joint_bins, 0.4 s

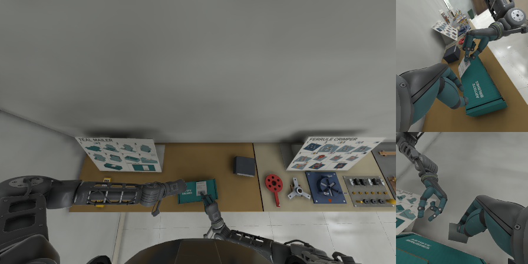R joints -15 27 -79 76 52 81 -32, 160 -22 893, 79 46 -42, 46 1 89, 0, tips 15 40 124, 17 50 125, 6 45 63, -10 43 56. L joints 46 55 -117 123 1 -28 38, 189 98 890, 0 -1 -100, -27 96 -1, 7, tips 15 -31 124, 15 -63 125, 6 -43 75, -10 -40 67. Torso joints 558. Base. Head 0 69. Camera 216 0 1696, 36 0 -93, 0 -100 0

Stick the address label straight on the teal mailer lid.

128 126 128 125 128 128 128 0 128 128 128 128 128 128 128 128 128 128 128 128 128 128 128 128 128 128 128 19 128 128 128 128 128 128 128 128 128 128 128 128 128 128 128 128 128 128
